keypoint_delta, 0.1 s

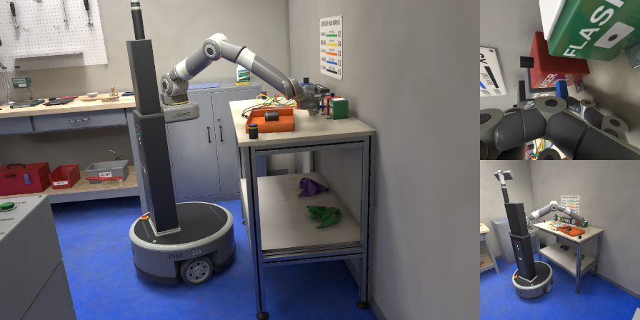R 354 362 1963, 55 42 72, -19 90 -39, 0, tips 0 0 163, 30 -53 61, 0 17 174, -30 -54 60. Base. Camera 1274, -2 30 95, 100 8 0

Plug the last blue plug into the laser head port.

R508499504501497501502498501t500493502i500501500m500493496r500501499 B500500500
